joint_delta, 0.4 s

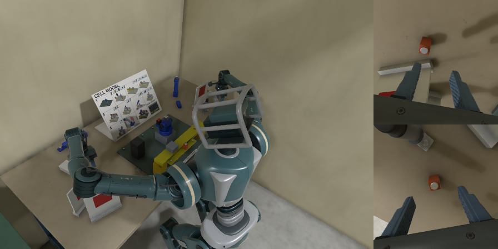R joints 102 49 -116 39 -72 86 -78, 549 -539 75, -1 -1 -100, 91 -41 0, 68. L joints 117 60 -127 79 -70 96 16, 440 439 90, -28 -2 -96, 6 -100 0, 46. Torso joints 291. Base. Camera -337 567 1029, 55 -51 -65, -62 -78 9

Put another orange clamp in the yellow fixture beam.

R500500500500500500500500 L481501496455486502451500 B500500500
